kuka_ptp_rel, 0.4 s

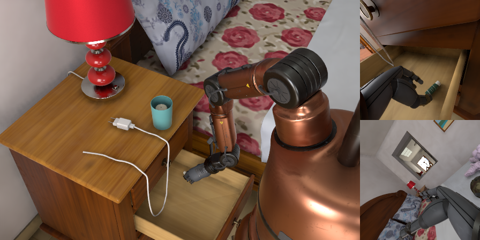R joints 10 37 3 121 -46 -67 95, 554 -63 706, 30 94 16, 95 -30 -4, 81, tips 13 -10 103, 18 89 104, 3 90 105, -11 90 102. L joints 68 105 -5 71 43 -54 55, 111 482 37, 28 36 -89, 86 -50 7, 18, tips 13 -18 104, 13 -61 105, 5 -37 62, -8 -34 55. Torso joints 18. Camera -761 30 1350, 60 35 -72, 49 -87 -1

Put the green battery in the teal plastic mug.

L: PTP_REL {A1 0.36, A2 3.41, A3 1.03, A4 -7.67, A5 4.44, A6 2.49, A7 -4.74}
L: GRIP(15.1)
L: SET_thumb({thumb_x -0.9, thumb_y 2.5, thumb_z 0.1})
L: SET_index({index_x -0.9, index_y -2.5, index_z 0.1})
